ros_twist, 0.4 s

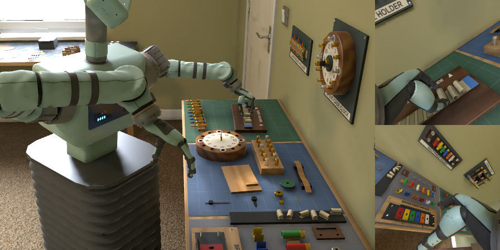R 468 -148 276, 1 0 -100, 99 17 1, 81, tips 13 -10 103, 18 89 104, 3 90 105. L 177 670 46, 19 -24 -95, -79 -61 0, 9, tips 14 -23 104, 13 -52 105, 6 -37 56. Base. Camera 1002 -752 753, -57 70 -42, 78 63 -1

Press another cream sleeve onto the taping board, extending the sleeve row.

right_twist: {linear: {x: 0.000, y: 0.000, z: 0.000}, angular: {x: 0.00, y: 0.00, z: 0.00}}
right_gripper: {position: 0.081}
right_thumb: {thumb_x: 0.000, thumb_y: 0.000, thumb_z: 0.000}
right_index: {index_x: 0.000, index_y: 0.000, index_z: 0.000}
right_middle: {middle_x: 0.000, middle_y: 0.000, middle_z: 0.000}
left_twist: {linear: {x: 0.002, y: 0.000, z: -0.021}, angular: {x: 0.01, y: -0.01, z: 0.02}}
left_gripper: {position: 0.000}
left_thumb: {thumb_x: 0.000, thumb_y: 0.000, thumb_z: 0.000}
left_index: {index_x: 0.000, index_y: 0.000, index_z: 0.000}
left_middle: {middle_x: 0.000, middle_y: 0.000, middle_z: 0.000}
cmd_vel: {linear: {x: 0.000, y: 0.000}, angular: {z: 0.000}}
